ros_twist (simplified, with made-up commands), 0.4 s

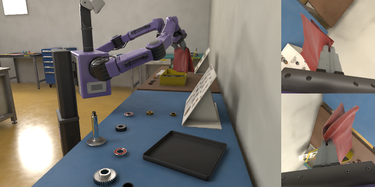R 685 -85 356, 61 18 -77, -78 0 -62, 3. L 685 18 357, 62 -17 -76, 78 0 63, 3. Base. Camera -226 -1357 466, 40 88 -27, 91 -42 -2

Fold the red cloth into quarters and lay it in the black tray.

right_twist: {linear: {x: 0.004, y: 0.001, z: 0.003}, angular: {x: 0.00, y: -0.01, z: 0.01}}
right_gripper: {position: 0.000}
left_twist: {linear: {x: 0.002, y: 0.000, z: 0.002}, angular: {x: 0.00, y: -0.01, z: 0.00}}
left_gripper: {position: 0.000}
cmd_vel: {linear: {x: 0.000, y: 0.000}, angular: {z: 0.000}}
